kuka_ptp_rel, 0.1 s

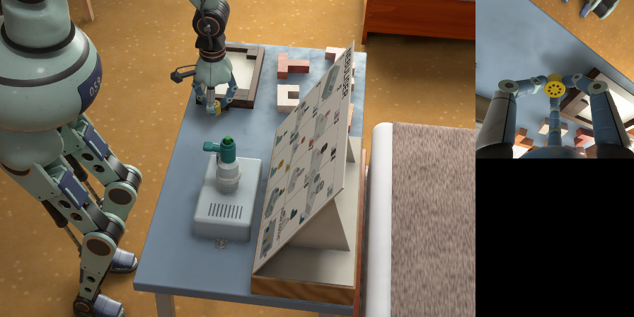R joints -1 36 126 -1 11 -93, 363 10 55, -1 0 -100, -8 100 0, 25, tips 0 -21 144, 18 11 144, -17 10 144. Torso joints 288. Base. Camera 690 -1359 1237, -14 71 -69, 98 18 -1

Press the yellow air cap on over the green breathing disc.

PTP_REL {A1 2.06, A2 -2.36, A3 -0.42, A4 0.83, A5 2.71, A6 0.41}
GRIP(10.9)
